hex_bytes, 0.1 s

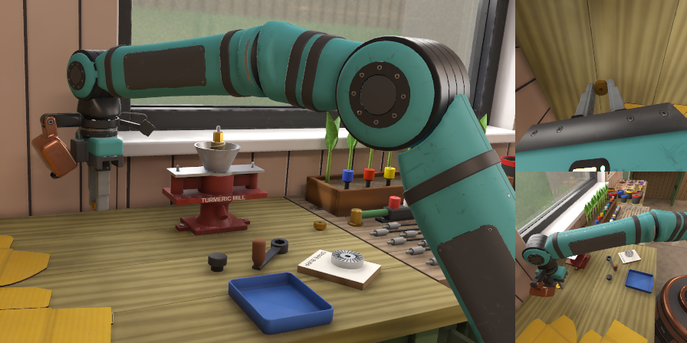R -264 303 974, 0 100 0, 58 0 -82, 23. Camera 372, 2 23 97, 100 -7 0

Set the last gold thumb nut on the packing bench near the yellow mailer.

7D88008888007F58A7FFF
